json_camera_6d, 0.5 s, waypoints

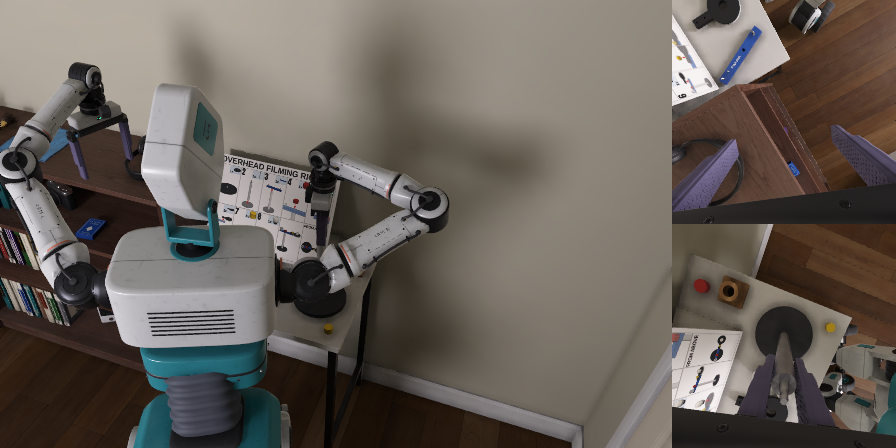R -39 37 1527, -4 79 61, -11 61 -79, 25. L -637 -166 1544, -4 79 62, -64 45 -62, 128. Base. Camera 1929, 4 -79 -61
{"right": {"position": [-0.039, 0.037, 1.527], "rotation": [0.994, 0.096, -0.061, -0.107, 0.608, -0.787], "gripper": 0.025}, "left": {"position": [-0.637, -0.166, 1.544], "rotation": [0.769, 0.418, -0.484, -0.638, 0.454, -0.621], "gripper": 0.128}, "base": [0.000, 0.000, 0.000]}

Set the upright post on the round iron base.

{"right": {"position": [-0.040, 0.037, 1.527], "rotation": [0.960, 0.200, -0.197, -0.278, 0.582, -0.764], "gripper": 0.035}, "left": {"position": [-0.637, -0.166, 1.543], "rotation": [0.767, 0.420, -0.484, -0.640, 0.454, -0.620], "gripper": 0.128}, "base": [0.000, 0.000, 0.000]}
